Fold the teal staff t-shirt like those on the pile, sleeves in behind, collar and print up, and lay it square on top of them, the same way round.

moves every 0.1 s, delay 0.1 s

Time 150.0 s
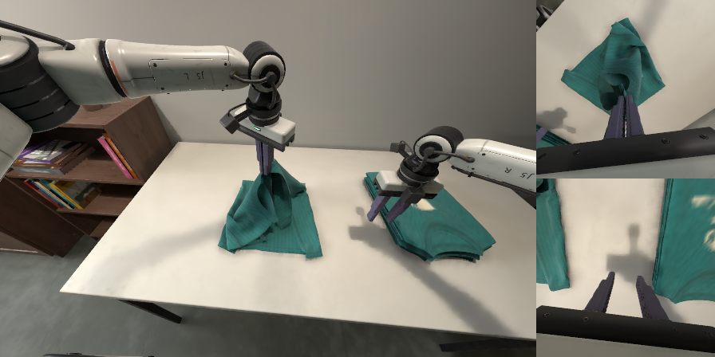C544 R583618328500600500600500491044e623539265 L495585348501599516420491559004e428515304

L486493517503507501500
L486494516503507501500
L487496514503506501500e493497498
L489497512502505501500e495497498
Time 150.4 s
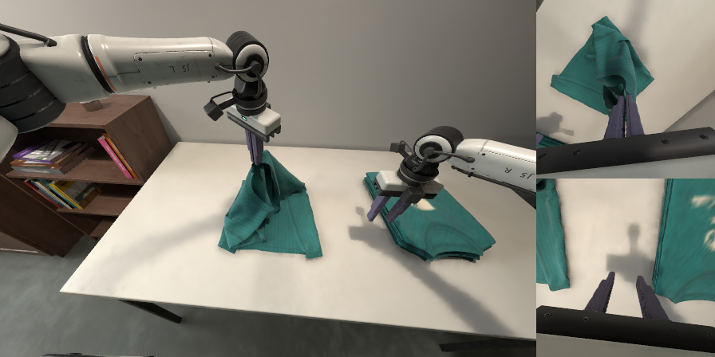C544 R583618328500600500600500491044e623539265 L489582355501598520427488567004e424515304

L494498507
hold
hold
hold
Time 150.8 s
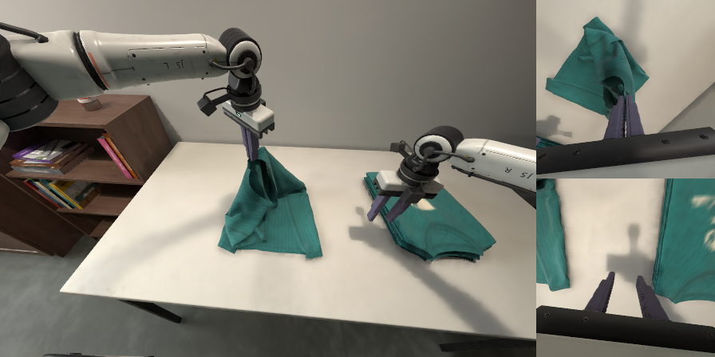C544 R583617328500600500600500491044e623539265 L487581358501598521429487569004e422514303

hold
L501500500500501500500
hold
L500500500
hold
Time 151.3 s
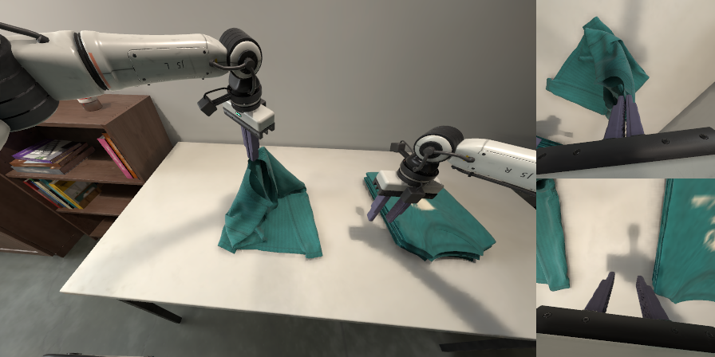C544 R583617328500600500600500491044e623539265 L487581358502598521429487570004e423514303

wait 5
R488501497
R476501493
R470502492e493499510
R469503491e492499511
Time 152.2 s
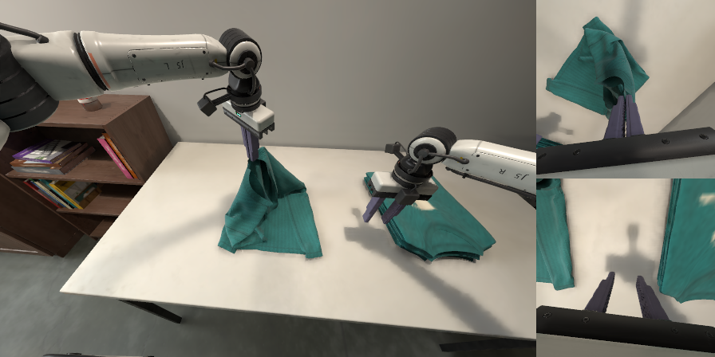C544 R578618327500600500600500491044e622539267 L487581358501598520429487569004e422514303

R466503491e490501513
R465505490e488501515
R465506490e487503515
R465507491
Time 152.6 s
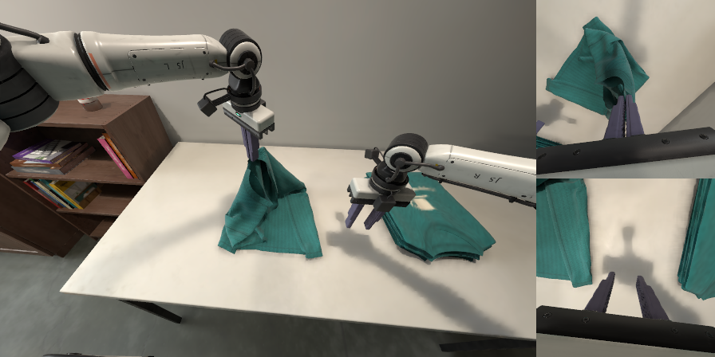C544 R563619323500600500600500491044e617539272 L487581358501598520429487569004e423514303

R466509491
R468510491
R471510493
R474511494
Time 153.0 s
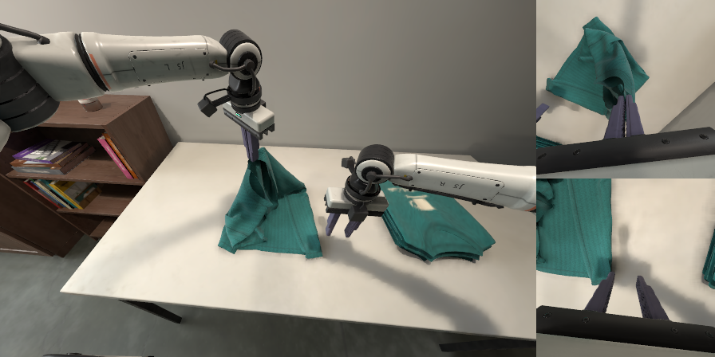C544 R548623319500600500600500491044e611542279 L487582358501598520429487569004e423514303

R477512495
R479514497
R482516497
R487517497
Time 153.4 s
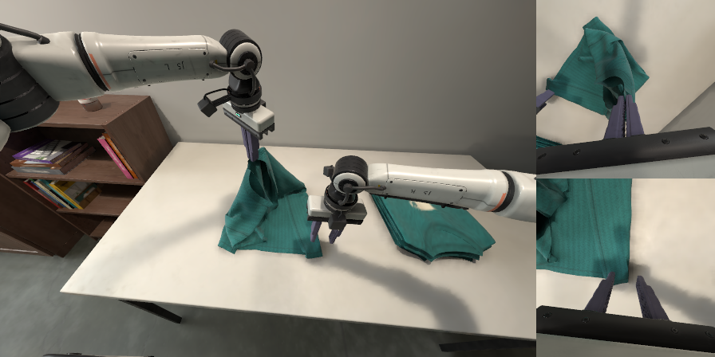C544 R538629317500600500600500491044e604546284 L487581358501598521429486569004e423514303

R493516498
R497515499
R499514500
R499514500
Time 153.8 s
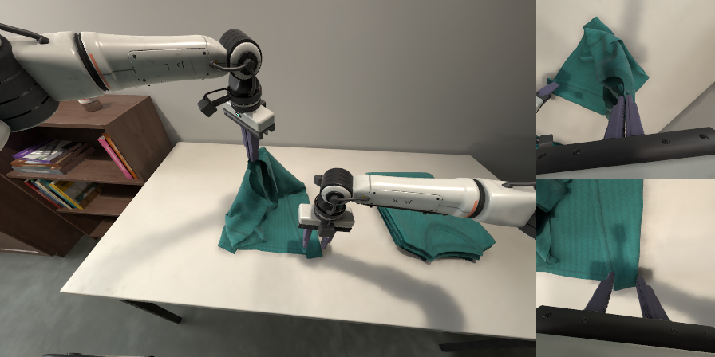C544 R534636316500600500600500491044e600550286 L487581358502598521429487569004e423514303

R499513500e496503502
R500511499
R500506500
hold
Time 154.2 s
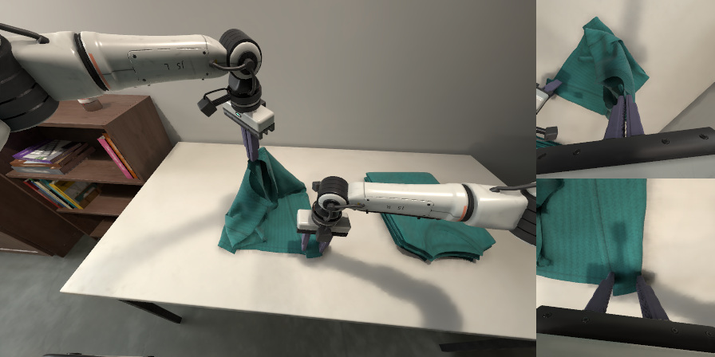C544 R533641316500600500600500491044e599552286 L487581358502598520429487569004e423514303

hold
hold
R501502500500500500495
hold
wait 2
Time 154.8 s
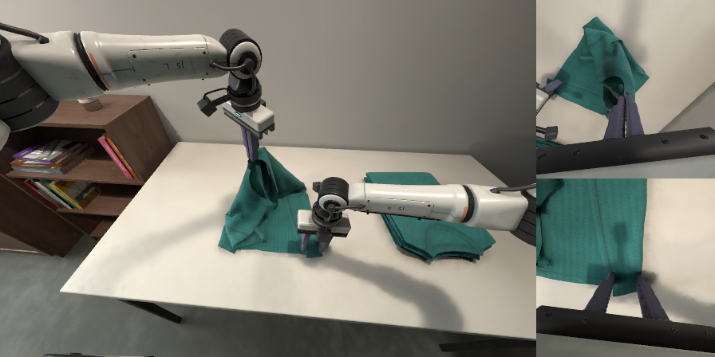C544 R533642316499600501600501491040e599552286 L487581358502598521429487569004e423514303

hold
hold
R501502499500500499493
hold
hold
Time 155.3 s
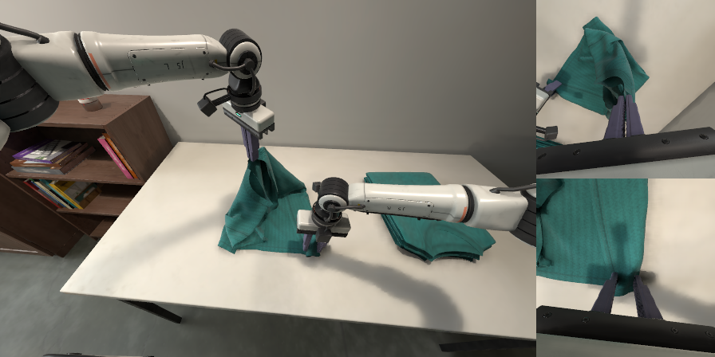C544 R533642316500600501600500491033e599552286 L487581358502598521429487569004e423514303

hold
R501502499499500500493
hold
hold
R501502499500500499500
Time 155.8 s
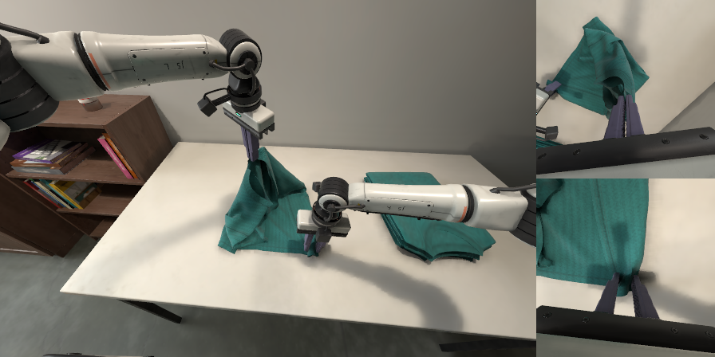C544 R533642316499600500600501491026e599552286 L487581358502598521429487569004e423514303

R501502499500500499493
hold
hold
hold
R502502500499500500493
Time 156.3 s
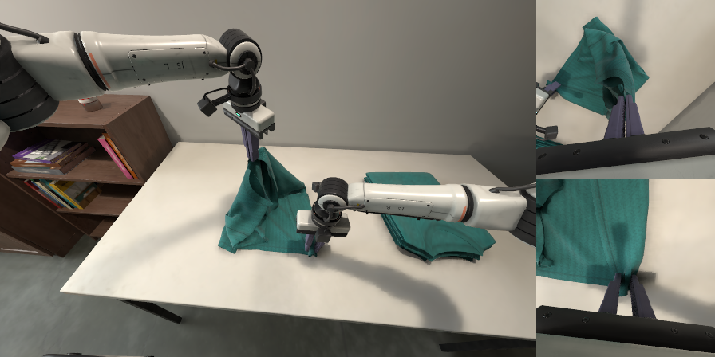C544 R533641316500600501600500491019e599552286 L487581358502598521429487569004e423514303

hold
R502502499500500499500
R501502499
R501502499500500499495
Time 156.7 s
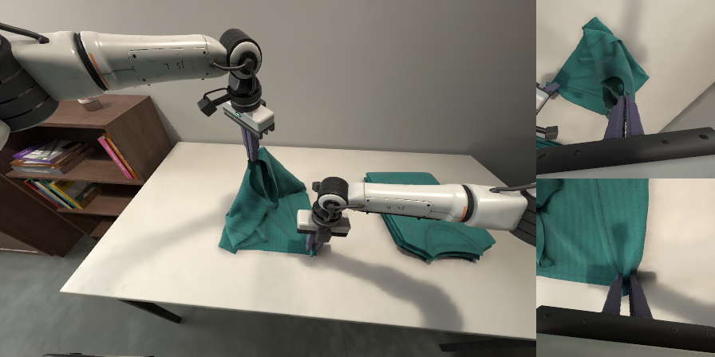C544 R533641316500600501600500492013e599552286 L487581358502598521429487569004e423514303

hold
hold
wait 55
R504495501500498500500 L497499500501501500500
R507488503501495499500 L494498501501503500500
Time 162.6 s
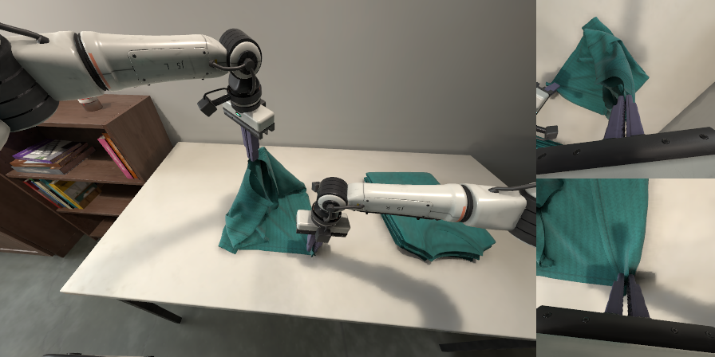C544 R533641316500600501600500492008e599552287 L487581358502598521429487569004e423514303

R508483504502493499500 L492497502501504501500
R507481504502493499500 L492496501501504501500
R508480505502493499500 L492496501501504501500
R508479505502492499500 L491496502501504501500
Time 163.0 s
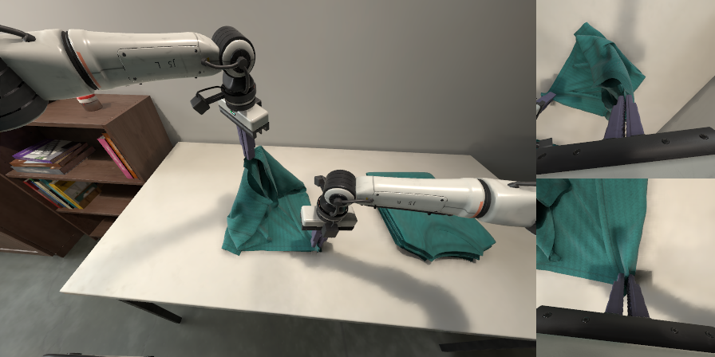C544 R536635317501600503600499501008e602548285 L484580358502598522433485573004e419514302

R509478506502492499500 L490495502502504501500
R510478506502491498500 L489494502502504501500
R510476506502491498500 L488493503501505501500
R510475507503491498500 L488493503501505502500
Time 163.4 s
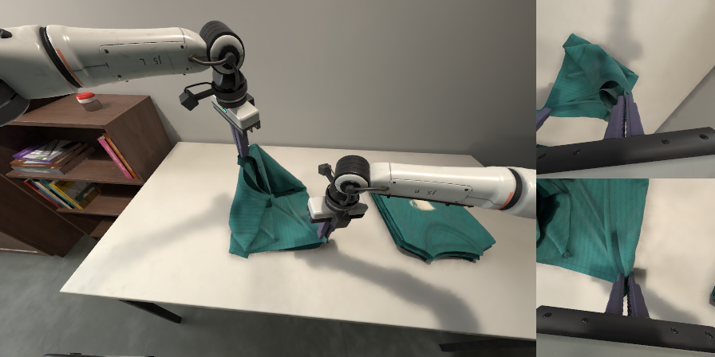C544 R540625320502600507599497513008e605542284 L479578359502597524438482576004e415513301

R511474508503490499500 L488493503502505502500
R512474508503490499500 L487493504502505501500
R512473509503489498500 L486492504502506501500
R512472510503489498500 L485491504502506501500
